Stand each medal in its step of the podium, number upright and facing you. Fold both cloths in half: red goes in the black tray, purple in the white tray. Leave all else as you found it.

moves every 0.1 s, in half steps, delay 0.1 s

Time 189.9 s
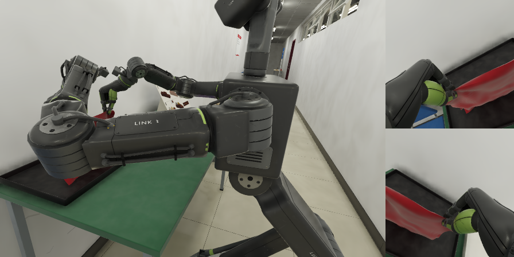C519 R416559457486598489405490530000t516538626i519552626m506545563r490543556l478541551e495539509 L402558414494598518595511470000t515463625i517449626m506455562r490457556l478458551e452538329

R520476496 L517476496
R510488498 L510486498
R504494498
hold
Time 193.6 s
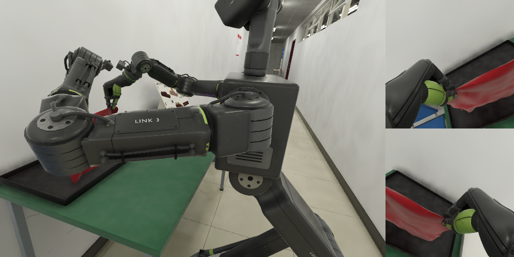C519 R420556456486598490406489531000t516538626i519552626m506545563r490543556l478541551e495538510 L405555414495598518594511468000t515463625i517449626m506455562r490457556l478458551e452537328

R486556506500502506500 L485556508502502504500e504528498
R481556509503504506500 L479558508503502506500e504530501
R474554511505502510500 L474554511505502510500e504532504
R468550511505500513500 L469552513504502514500e505534507
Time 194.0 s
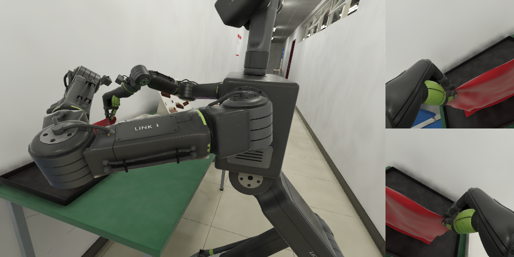C519 R416568458482598491407486533000t516538626i519552626m506545563r490543556l478541551e497545510 L401566415492598519593514467000t515462625i517449626m506455562r490457556l478458551e453543327

R464546516505500515500 L465546514505500515500e503530511
R462544515505500515500 L462544515506500514500
R461544516504500514500 L462544515505500513500
R462544515503500511500 L462544515503500511500
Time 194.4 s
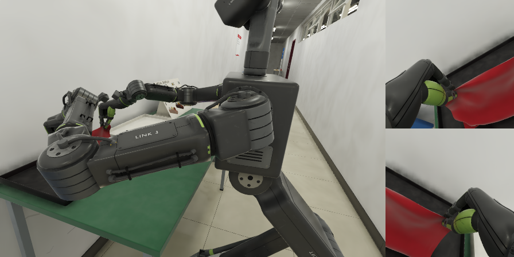C519 R408579461472596494409475532000t516538626i519552626m506545563r490543556l478541551e498551510 L393577419482596522591524467000t515462625i517449626m506455562r490457556l478458551e454550329

R462546515503500511500 L462546515503500511500
R464546513503500511500 L465548512503500511500
R467548513503500508500e494520483 L467550513503500508500
R467548513503500508500e492518482 L467548513503500508500
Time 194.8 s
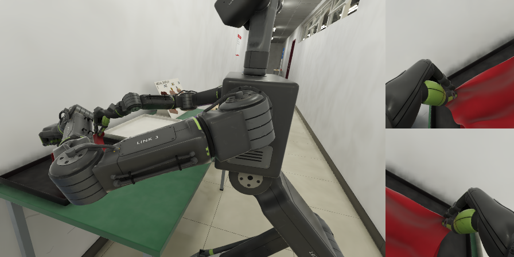C519 R399589464465594497411468531000t516538626i519552626m506545563r490543556l478541551e498557507 L384588422475594525589532468000t515462625i517449626m506455562r490457556l478458551e455556334

R465548514503502508500 L467548513503500508500
R465550514502502507500 L465550512503498508500
R464546513502500507500 L462546512503498508500
R460538515502500507500 L460540515502500507500
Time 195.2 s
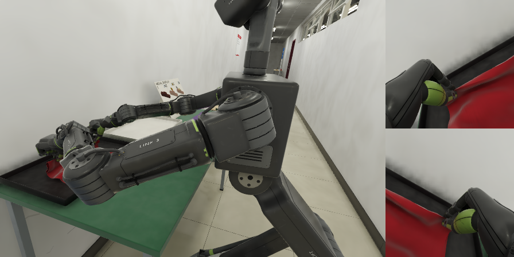C519 R391601467460592499413463531000t516538626i519552626m506545563r490543556l478541551e497561503 L376599425470592526587537469000t515462625i517448626m506455562r490457556l478458551e456561341

R455528516 L455530516
R453518516 L453518516
R460508515 L461508513501500501500
R473502508501500501500 L475502507
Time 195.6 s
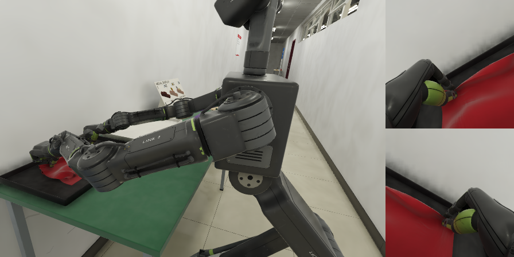C519 R381608471458591499414460531000t516538626i519552626m506545563r490543556l478541551e492564495 L366606429468591527586540469000t515462625i517448626m506455562r490457556l478458551e456561354

R489498503 L489500501
L499496499
hold
hold
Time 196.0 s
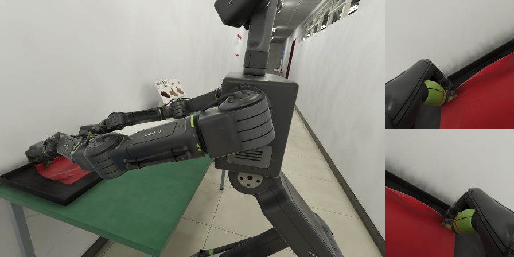C519 R377609472458591500414460531000t516538626i519552626m506545563r490543556l478541551e490563492 L362607430468590528586540469000t515462625i517448626m506455562r490457556l478458551e456559360

R500496500 L499496499
R496494502t500508497i499495498m500499503r500499502l500500501 L497494500t501493497i501505498m500501503r500501502l500501501
R493488502t499492499i497512501m500498507r500498506l501498505 L497488500t500508499i499489501m500502507r500502507l500501503
R493484502t499481499i497521500m500499507 L497486500t500518499i498479501m500500508r500502506l501503506
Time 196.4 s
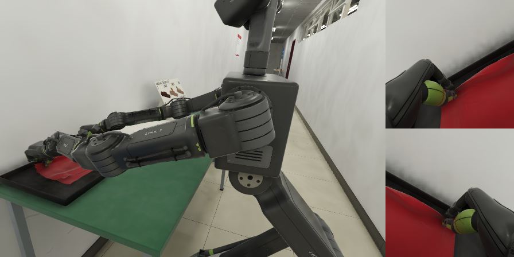C519 R376608473458591500414460531000t516538625i518552626m506545563r490542556l478541551e490563492 L361606430467590528586540469000t515463625i517449625m506455563r490457556l478459551e456559362

R493480502t500480499i498523499m500500506l501498506 L496480502t500518499i498475500m500499507l501502507
R496476502t500487500i499514499m500500502r500500502e492484500 L497476503t500512500i499482499m500500505r500502503
R504470498m500500502r500500502l500500503e498484509 L503468497i500492499r500501503e492486488
R513464498i500501500m500500503r500500502e502486515 L514460491e488488462
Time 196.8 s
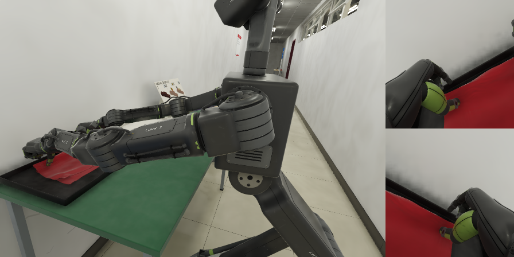C519 R374605473458591500414460531025t515519624i515574625m506544571r490541562l479539558e488560492 L359603431467590528586540469024t515481624i515426626m506456573r490460563l479461559e455556363

R521448495r500500502e508482524 L526442483i500501499e487486440
R529432492r500500502e511476532 L534426480r500499501e490484431
R539426490e516474536 L544422472e492482425
R550428489e520474540 L555426466499500499500e496482424
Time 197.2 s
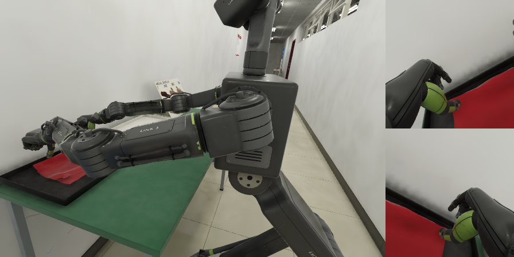C519 R378594473457590500414459531027t515518625i515575625m506544574r490540565l479539559e490556498 L363592428467590527586541469026t515482625i515425625m506457574r490460565l479461559e453553351

R562432486500498494500 L566436460495496493500e499480429
R571444484501496487500 L574448457492494488500e501474436
R581454482502496483500 L583460454489494485500
R587464482501496482500 L585470451489494485500
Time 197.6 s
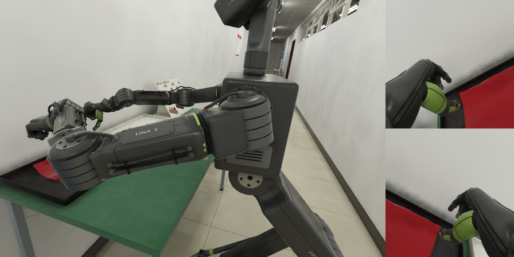C519 R391580470461592500412463529027t515518625i515575625m506544574r490540566l479539559e495550507 L377578420470592524588536470026t515482625i515425625m506457574r490460566l479461559e453549335

R590468479501496482500 L590472449491494483500
R590470479501496482500 L588472448491496483500
R591470480501496482500e520474523 L588472448489496485500e512474451
R591468480501496482500e518472522 L587472449491494486500e512472457
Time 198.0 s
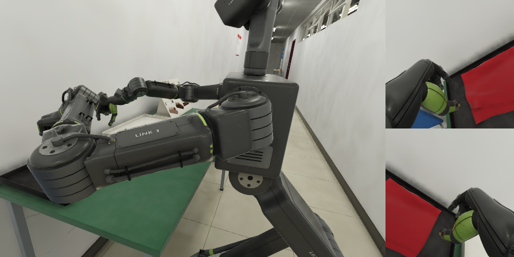C519 R410574466472596499407474527027t515518625i515575625m506544574r490540566l479539559e501546513 L396572409479596516593525472026t515482625i515425625m506457574r490460566l479461559e455546322

R591470480501496482500e516474518 L588472450491494486500e512474460
R590470479501496482500 L587472449489494485500
R590470479501496482500 L587472449489494485500
R588470480501496482500 L587474449491494483500
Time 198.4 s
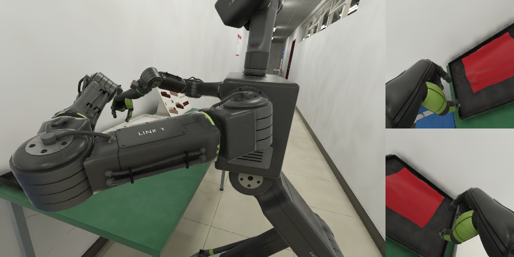C519 R430567462484599500404485524027t515518625i515575625m506544574r490540566l479539559e505541518 L414567397487599509596515475026t515482625i515425625m506457574r490460566l479461559e458540312

R584472482499496483500 L583474451491496483500
R576474482501498484500 L574476457491496486500
R557480487501498487500 L559480467492496490500e508480485
R536486490500498492500 L540488480495498493500e506482487
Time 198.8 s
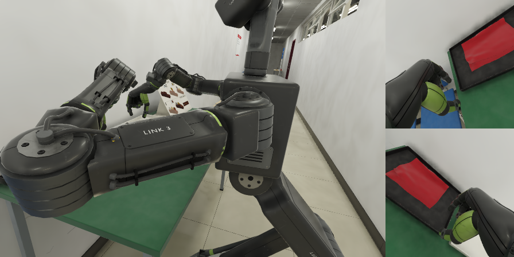C519 R448562458496600500402496522027t515518625i515575625m506544574r490540566l479539559e507537519 L432562386496600502598504479026t515482625i515425625m506457574r490460566l479461559e461536306

R518492495 L519492491497500494500
R508496497
hold
L503498500
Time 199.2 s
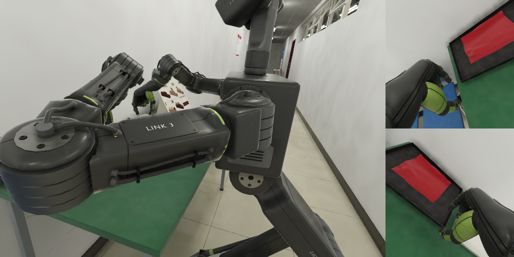C519 R453560457499600500402499521027t515518625i515575625m506544574r490540566l479539559e507535519 L437560383499600500598500480026t515482625i515425625m506457574r490460566l479461559e462533304

L501500501t500495500i500504500
L492506506501504501500
L479516514503512500500t500498500i500501500
L462530524503520500500t501492498i501507499m500500499r500500499l500500499
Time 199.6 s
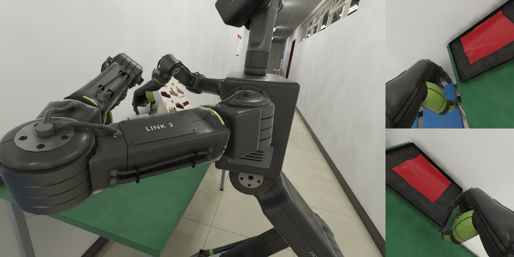C519 R453560457499600500402500521027t515518625i515575625m506544574r490540566l479539559e507535519 L437561384499600500598501478021t515478625i515428625m506457574r490460566l479461559e462534305

L446542535504528501500t500499500i499500500m500500501r500500501l500500501
L438552541504532501500t500494499i500506499m500500499r500500499l500500499
L433554544504534504500t499503501i499499501m500500501r500500501l500500501
L430554544504536504500
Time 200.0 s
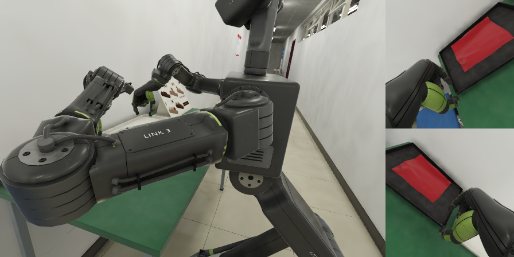C519 R453560457499600500402500521027t515518625i515575625m506544574r490540566l479539559e507535519 L426569391500600502592501460016t515474624i515431625m506457574r490460566l479461559e461540306

L430556544506536503500
L431556546506536503500t500501500
L433554544506536503500
L438550541506536503500
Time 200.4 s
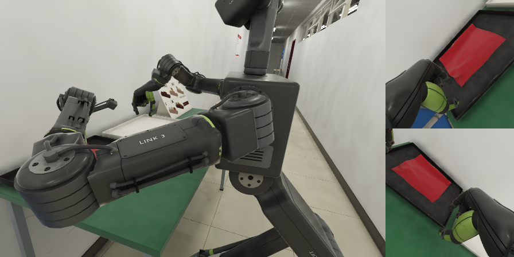C519 R453560457499600500402500521027t515518625i515575625m506544574r490540566l479539559e507535519 L410582401500600505578503438018t515477625i515430626m506457574r490460566l478461560e459547313

L445544537507534504500
L456538528504526504500
L466534520503516503500e489510539
L470534518
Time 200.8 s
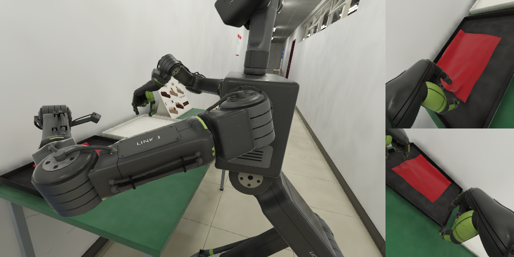C519 R453560457500600500402500521027t515518625i515575625m506544574r490540566l479539559e507535519 L398592409500600508561507421018t515477625i515430626m506457574r490460566l478461560e456551323

L470538516501502501500
L476538511
L482530508
L492516503
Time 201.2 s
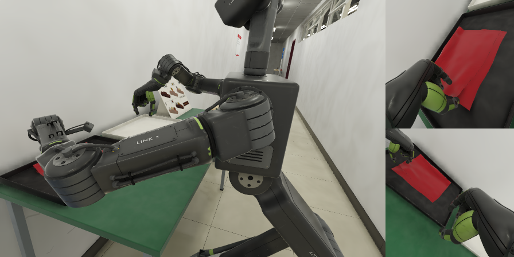C519 R453560457499600500402500521027t515518625i515575625m506544574r490540566l479539559e507535519 L391600412500600509559507419018t515477625i515430626m506457574r490460566l478461560e455554331

hold
hold
hold
hold
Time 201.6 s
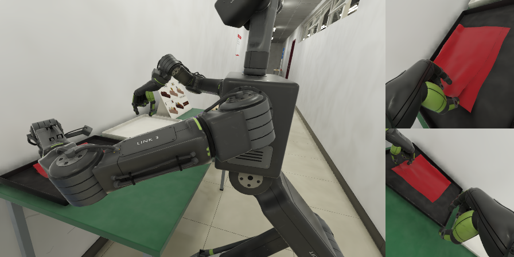C519 R453560457499600500402500521027t515518625i515575625m506544574r490540566l479539559e507535519 L390602413500600509559508419018t515477625i515430626m506457574r490460566l478461560e455555332

L501506499
L501514496
L501520496
L500520494
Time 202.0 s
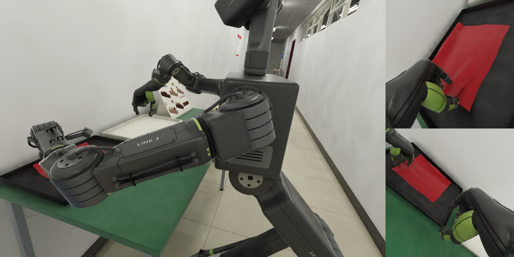C519 R453560457499600500402500521027t515518625i515575625m506544574r490540566l479539559e507535519 L390605412500600509559508419018t515477625i515430626m506457574r490460566l478461560e455556333

L501518496
L503512497
L503506500
hold
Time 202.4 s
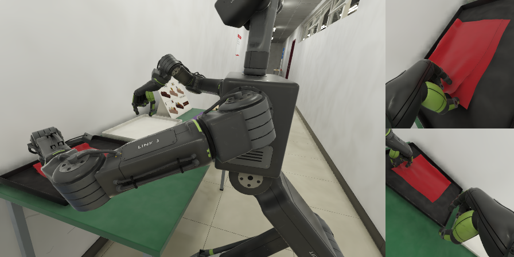C519 R453560457500600500402500521027t515518625i515575625m506544574r490540566l479539559e507535519 L390609412500600509559508419018t515477625i515430626m506457574r490460566l478461560e456558333

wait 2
Lt500494500i500507500
hold
Lt500495500i501508500
Lt500495500i501508500
